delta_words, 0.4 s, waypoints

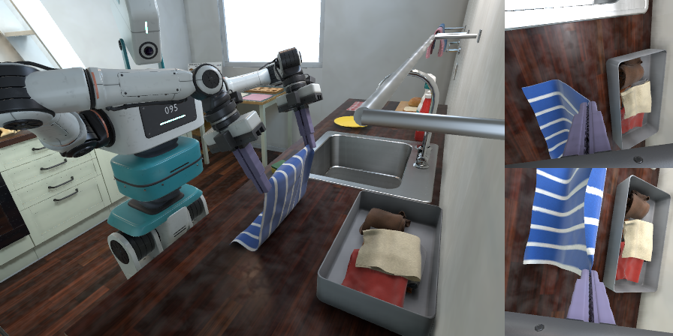R 5 332 581, 42 91 -6, 79 -39 -48, 3. L 153 334 820, 20 90 -39, 79 -38 -49, 2. Base. Camera 1444, -3 44 90, 100 6 0

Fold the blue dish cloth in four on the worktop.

R right 25 down 30 near 16 tipaway 0 open 1 L right 26 down 31 near 16 tipaway 0 open 1 B500500500
